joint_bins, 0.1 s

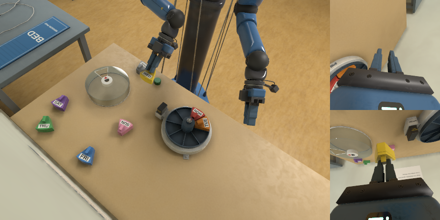R joints -52 -28 125 -43 -80 69, 348 -117 979, 69 -21 -70, 28 96 -1, 11. L joints 16 -23 120 -1 -44 -88, 454 323 990, 77 22 -60, 57 19 80, 21. Torso joints 806. Base. Camera 932 110 1677, -51 -12 -85, -34 94 7

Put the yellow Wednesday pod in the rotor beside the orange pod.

135 135 129 144 142 96 0 128 128 128 128 128 128 56 128 128 128 128
